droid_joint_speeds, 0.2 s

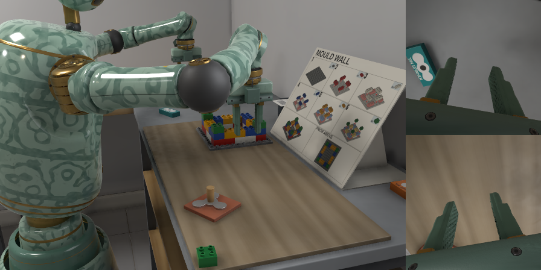R joints 115 57 -90 111 137 -118 12, 502 -272 118, 0 0 -100, 99 -15 0, 41. L joints 105 59 -77 91 135 -126 -21, 561 366 115, 0 -1 -100, 99 -14 1, 41. Torso joints 186. Base. Camera 63 -1149 459, 32 88 -34, 93 -35 -3

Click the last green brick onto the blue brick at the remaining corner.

[0.03, 0.79, 0.05, 0.48, 0.06, -0.10, -0.21, 0.62, 0.00, 0.00, 0.00, 0.00, 0.00, 0.00, 0.00, 0.62, 0.000, 0.000, 0.000, 0.00]
